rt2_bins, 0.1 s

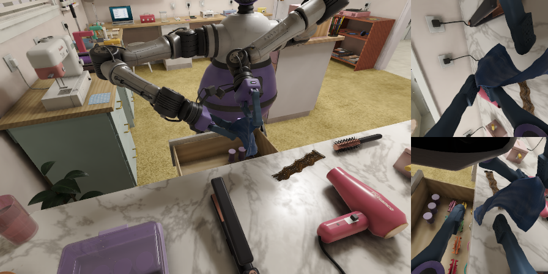R 466 -202 310, 7 83 -55, 100 -4 7, 50. L 530 -145 366, 85 -2 -53, -53 -15 -84, 2. Camera 971 -383 694, -78 16 -61, 23 97 -3

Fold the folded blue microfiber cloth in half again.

0 128 129 127 128 128 128 128 128 128 128 128 128 128 248
